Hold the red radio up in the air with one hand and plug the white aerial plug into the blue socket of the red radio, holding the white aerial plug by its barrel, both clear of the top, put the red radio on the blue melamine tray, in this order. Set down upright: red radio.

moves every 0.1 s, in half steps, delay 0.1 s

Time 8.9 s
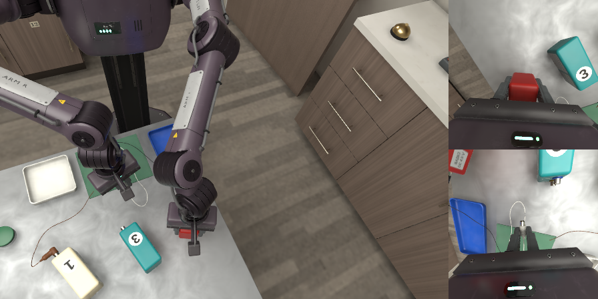C560 R463703330514599507426515434012e386609348 L507701299499600491400499503050e511617383

R524456553518510468500 L488426521496480507500
R525462551518510468500 L486440525495476509500
R523466548518510468500 L484460527495476509500
R525468545518510468500 L482476526494476507500
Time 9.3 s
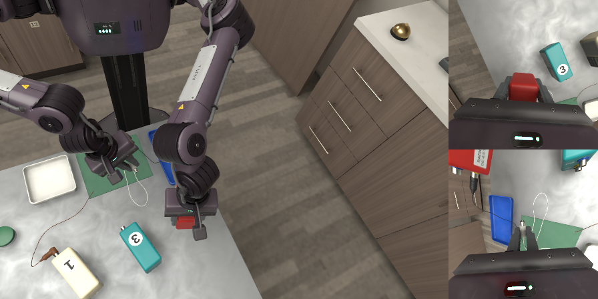C560 R469693343541589518429544445011e367615351 L504685303496599486401494487050e521605388

R523472542520510468500 L481488528494476507500
R523474536518510468500e458536515 L483494528496478507500
R523476530515510469500e460530515 L483498528496482507500
R520480523514508475500 L483502528496484505500
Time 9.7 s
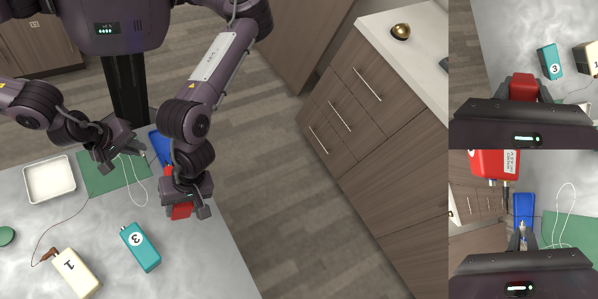C560 R473687350560576525437564456011e359621354 L500682307495598481405489472050e529604392

R518482516512508479500 L485504529496486505500
R518486509509506482500 L488504528499490504500
R516490503508504486500 L488504526499494504500
R512492495505502491500 L492500521
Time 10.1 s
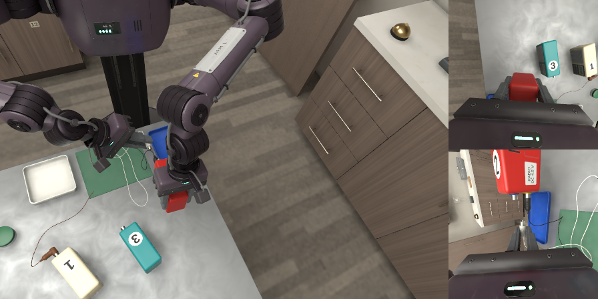C560 R477684354573562527447578466011e353626356 L497684313494597477409485462050e535605395

R509494492 L496498515e500496500
R505498497 L499498510502500501500
R502500501500500500500
hold
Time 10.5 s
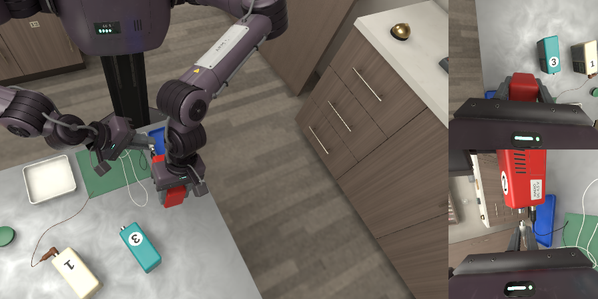C560 R479683352576558528450581469011e354627356 L496684315493597477409484461050e537604396

hold
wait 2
L499496502
L500496500
hold
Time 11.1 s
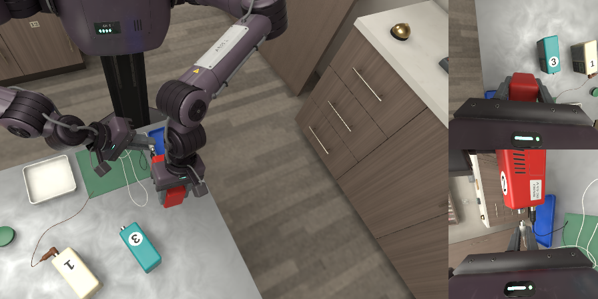C560 R479683352576558528450581469011e354627356 L496684315493597477409484461050e537604396

hold
hold
R504496499500504500500
R508494494500506500500
R509496492500504500500
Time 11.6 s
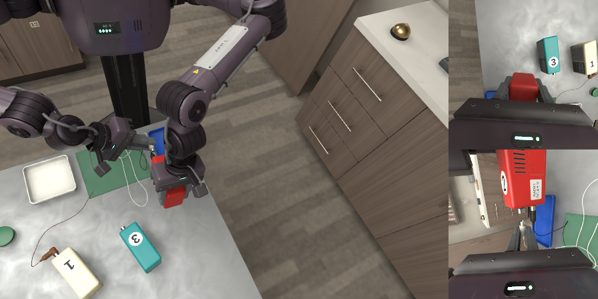C560 R480682351577558527449581470011e354627356 L496684315493597477409484461050e537604396

R507498492
R504498493
R504496495
R502496499500502500500
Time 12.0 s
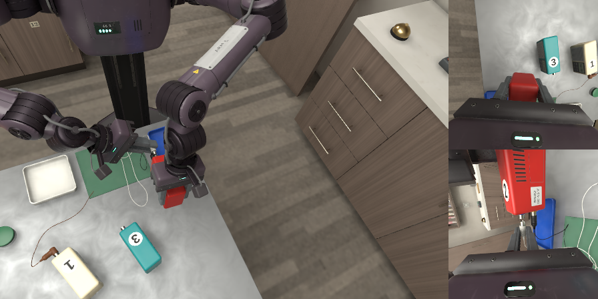C560 R481682349577558526449581470011e355627355 L496684315493597477409484461050e537604396

hold
hold
hold
R502500501
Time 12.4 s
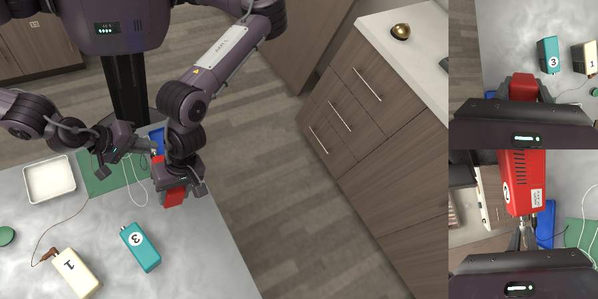C560 R481682349577558526449581471011e355627355 L496684315493597477409484461050e537604396

R502500499
R502498499
R503498497
R503498497
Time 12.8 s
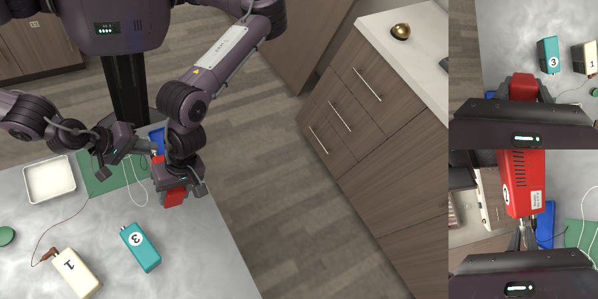C560 R481682348577558526449581471011e356627355 L496684315493597477409484461050e537604396

L499498504500500500500
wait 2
L500496506
R502496501
R503496497
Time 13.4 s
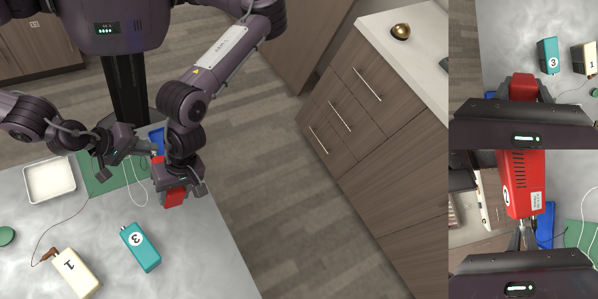C560 R481682347577558526449581471011e356627355 L496684315493597477409484461050e537604396

R504496495
R505496491 L498498506
R507496490
R508496488
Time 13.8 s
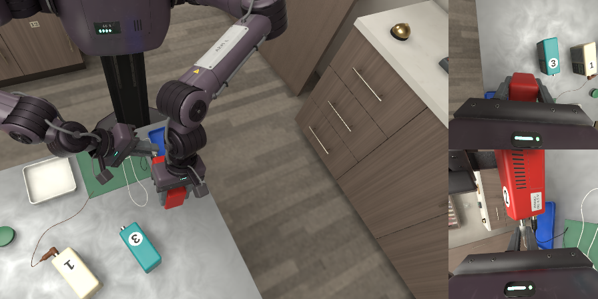C560 R482682347577558527449581471011e357627354 L496684314494597476409484461050e537604396

R506496485
R506494485
R507494483
hold
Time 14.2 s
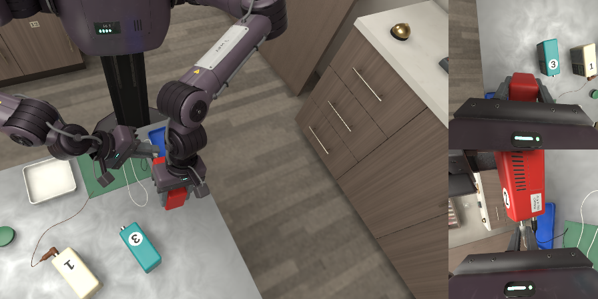C560 R483682345576558527449581471011e358627354 L496684314494597476409484461050e537604396

hold
hold
R503496497
R501496502
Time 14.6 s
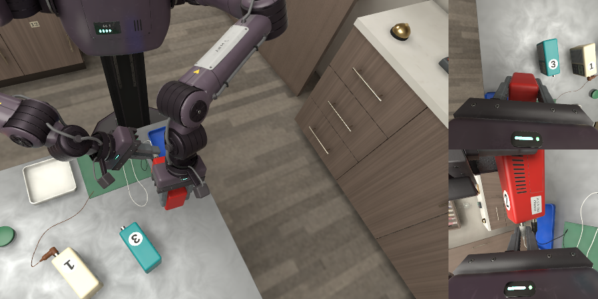C560 R483682345576558527449581471011e358627353 L496684314494597476409484461050e537604396

R498496506
R498498506
R498498508
R497498510
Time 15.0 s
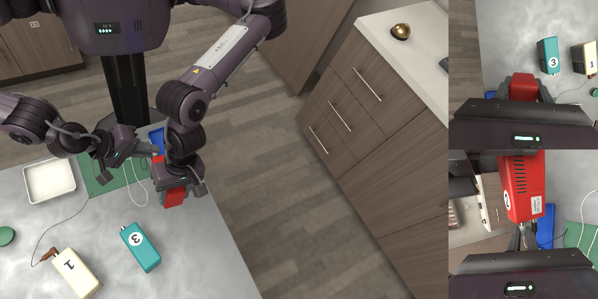C560 R482682346577558526449581471011e357628354 L495684315493597477409484461050e537604396

hold
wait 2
R501498504
R501498502500498500510
R501498502500498500508
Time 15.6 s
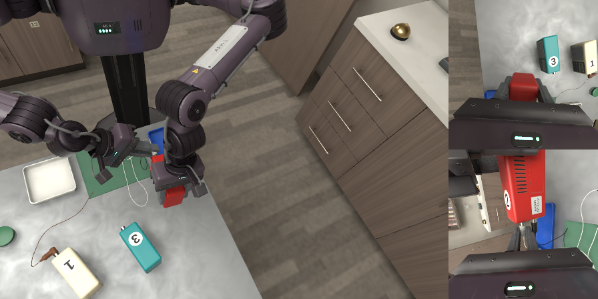C560 R482682346577558525449581471011e356628354 L495684315493597478409484461050e537604396

R501498502
hold
hold
hold
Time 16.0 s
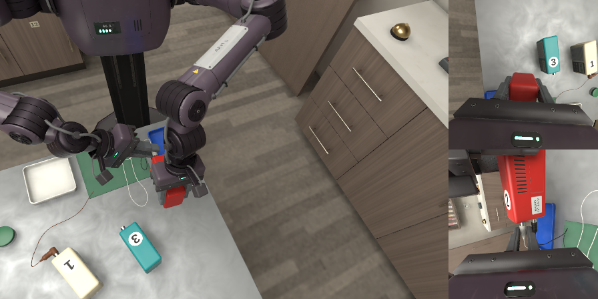C560 R482682346577558526449581471020e357628354 L496684315493597477409484461050e537604396

R499498502
R494494500
R484488497
R473478494e482488511
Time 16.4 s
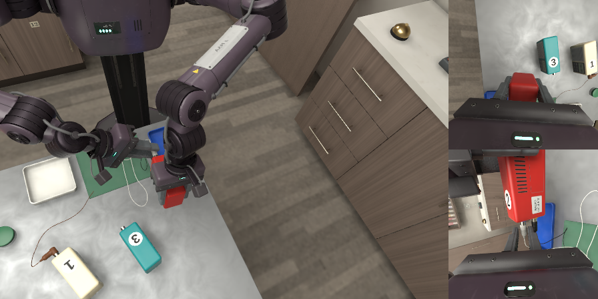C560 R480681346577558526449581471019e355627355 L496684315493597477409484461050e537604396

R462468489e472480517
R449458483 L499496510
R438452478 L498496520502502499500
R434450475 L495498532506504495500
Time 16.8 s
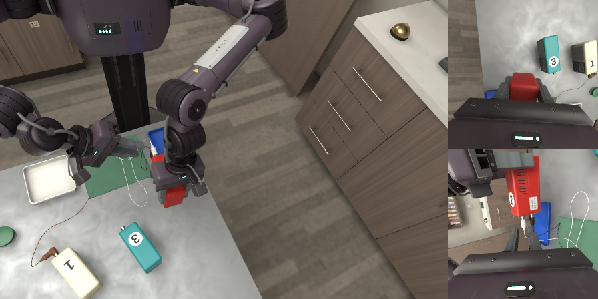C560 R469672341577558526449581471019e347624361 L495684317494597478409485461050e537604396

R439452474 L490500543510506495500
R448460479 L488506555510508493500e496490501
R459468482 L491514568513508491500e503490505
R474478488 L499526577512508493500e511500505
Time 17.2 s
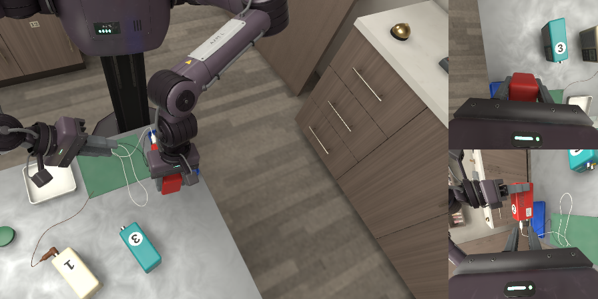C560 R457663336577558526449581471019e341622367 L493686328498599485406493466050e538602397

R485486494 L507534577510506493500e518506509
R494492498 L513542570508506494500
L513544562507504496500
L512546551
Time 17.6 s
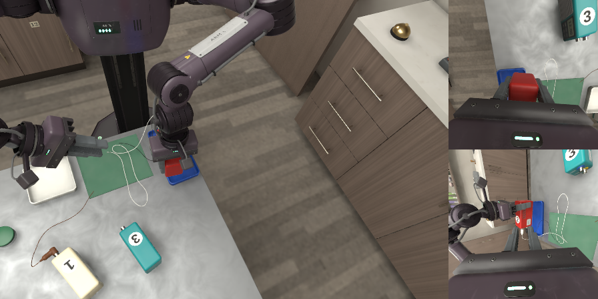C560 R455662334577558526449581471019e340621367 L495695343503600491405500470050e543605400

L510546538504502499500
L506544529
L504542522
L504538516e502520494
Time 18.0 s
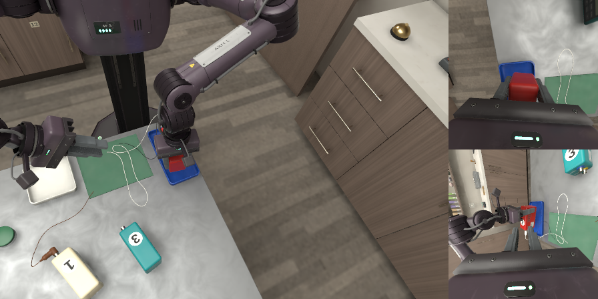C560 R455662334577558526449581471019e340621367 L496705348503600492404501470050e546609400

L504532509e498514493
L500526506e498512493
L501522504e496512493
L501516504
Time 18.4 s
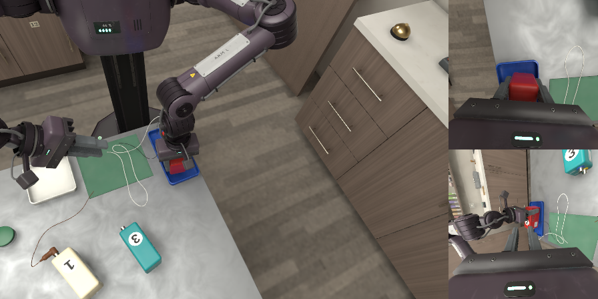C560 R455662334577558526449581471019e340621367 L496712350503600492404501470050e546612399

L501508502
L501502502
hold
hold
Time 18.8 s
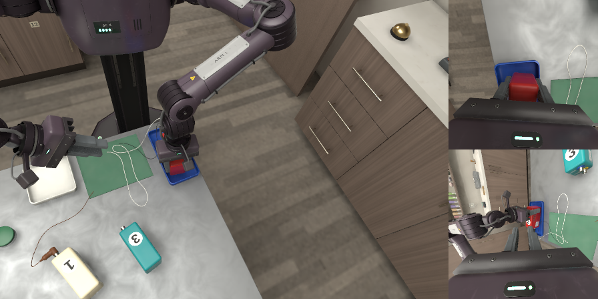C560 R455662335577558526449581471019e340621367 L496714350503600492404500470050e546613399

hold
hold
L501498502
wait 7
L501498502500500500522
hold
hold
hold
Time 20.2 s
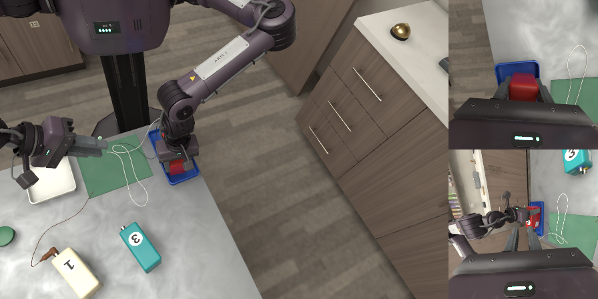C560 R455662334577558526449581471019e340621367 L496714350503600492404500471052e546613399

hold
hold
hold
L501490504
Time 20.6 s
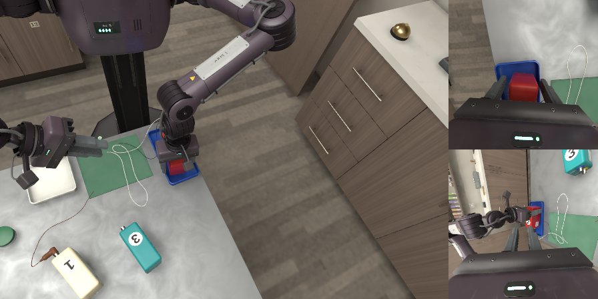C560 R455662334577558526449581471019e340621367 L497714350503600492404500470072e546613399

L501478504
L498458506
L498438508
L500420506
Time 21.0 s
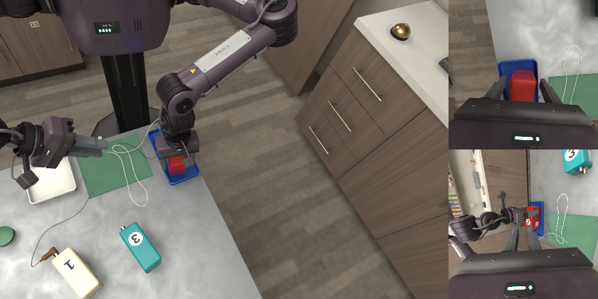C560 R455662334577558526449581471019e340621367 L496705350503600492404500471072e547609401

L502412507e500456521
L500420506e497456518
L501436504e492458514
L499456502e488464511
